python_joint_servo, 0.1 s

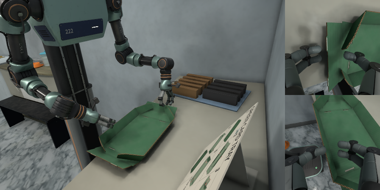R joints -33 1 113 50 -69 -7, 286 -74 82, 24 71 -66, 97 -18 16, 23, tips 0 -22 129, 12 19 131, -12 18 131. L joints -10 14 102 31 -81 95, 397 237 48, 15 -30 -94, 4 -95 31, 46, tips 0 32 130, 12 -31 131, -12 -31 130. Torso joints 875. Base. Camera 876 -508 547, -59 68 -43, 78 62 -9
right.servo_j([-0.573, 0.012, 1.976, 0.869, -1.210, -0.126])
right.gripper.move(0.023)
right.move_thumb(0.000, -0.022, 0.129)
right.move_index(0.012, 0.019, 0.131)
right.move_middle(-0.012, 0.018, 0.131)
left.servo_j([-0.180, 0.247, 1.772, 0.546, -1.416, 1.660])
left.gripper.move(0.046)
left.move_thumb(0.000, 0.032, 0.130)
left.move_index(0.012, -0.031, 0.131)
left.move_middle(-0.012, -0.031, 0.130)
torso.move(0.875)
base.move(0.000, 0.000, 0.000)

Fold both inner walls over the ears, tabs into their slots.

right.servo_j([-0.553, 0.034, 2.025, 0.818, -1.249, 0.113])
right.gripper.move(0.036)
right.move_thumb(0.000, -0.027, 0.130)
right.move_index(0.012, 0.024, 0.131)
right.move_middle(-0.012, 0.025, 0.131)
